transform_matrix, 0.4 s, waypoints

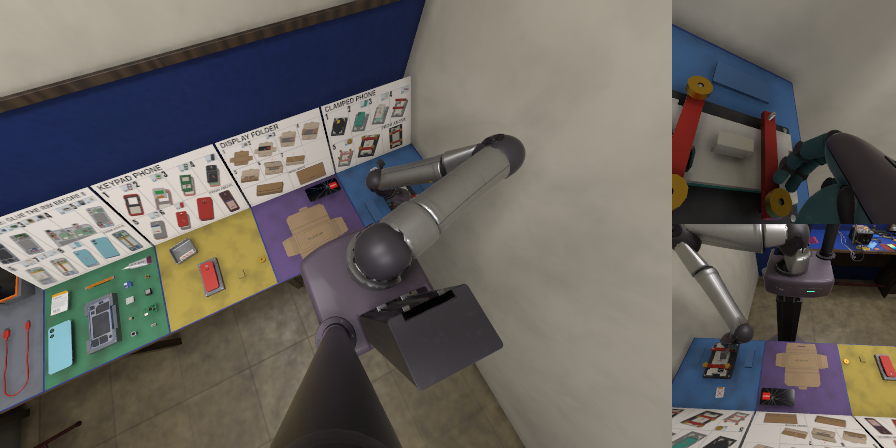R 294 -279 57, -2 -3 -100, -38 -92 3, 39, tips 15 20 124, 23 73 125, 7 74 125, -10 40 66, -21 39 60. Base. Camera -7 130 932, 33 -14 -93, -39 -92 0
matrix: 0.924 -0.382 -0.018 0.294 -0.383 -0.923 -0.028 -0.279 -0.006 0.033 -0.999 0.057; gripper: 0.039; thumb: 0.015 0.020 0.124; index: 0.023 0.073 0.125; middle: 0.007 0.074 0.125; ring: -0.010 0.040 0.066; little: -0.021 0.039 0.060
base: 0.000 0.000 0.000

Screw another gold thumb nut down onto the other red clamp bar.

matrix: 0.837 0.547 0.016 0.292 0.547 -0.836 -0.033 -0.280 -0.005 0.036 -0.999 0.057; gripper: 0.018; thumb: 0.015 0.031 0.124; index: 0.023 0.062 0.125; middle: 0.007 0.062 0.125
